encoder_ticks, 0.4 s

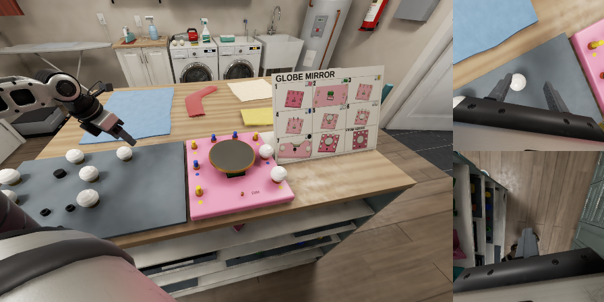R joints 118 109 -115 138 -103 93 -121, 271 -401 1012, 15 -9 -98, -50 -87 0, 0. L joints 84 108 -90 107 91 -64 -1, 337 533 1007, 34 -1 -94, -1 -100 1, 65. Torso joints 472. Base. Head 28 43. Camera 113 39 1350, 65 34 -68, 47 -88 0
3393,3291,741,3616,872,3102,674,0,2998,3272,1028,3267,3082,1323,2035,65,472,0,0,2048,2367,2536

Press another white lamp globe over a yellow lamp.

3393,3291,741,3616,872,3102,674,0,2984,3287,1002,3230,3096,1358,1982,65,472,0,0,2048,2367,2536
